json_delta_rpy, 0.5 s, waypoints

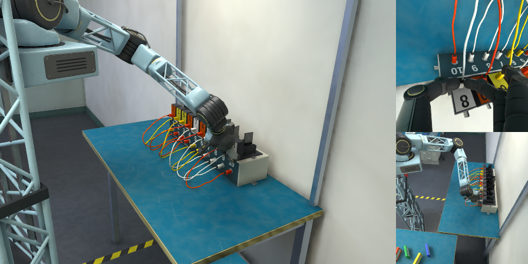R 650 -250 935, 59 11 -80, 24 92 30, 6, tips 0 -16 158, 30 96 176, 0 13 160, -30 97 175. Camera -369 -868 1493, 74 56 -37, 61 -79 4

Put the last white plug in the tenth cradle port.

{"arm": {"position": {"x": 13.8, "y": -2.1, "z": -1.1}, "rotation": {"roll": -0.2, "pitch": -0.5, "yaw": 1.8}, "grip": 0.00, "thumb": {"thumb_x": 0.0, "thumb_y": 15.0, "thumb_z": -9.0}, "index": {"index_x": 0.0, "index_y": -1.5, "index_z": 0.3}, "middle": {"middle_x": 0.0, "middle_y": -24.1, "middle_z": -15.9}, "ring": {"ring_x": 0.0, "ring_y": -1.1, "ring_z": 0.6}}}
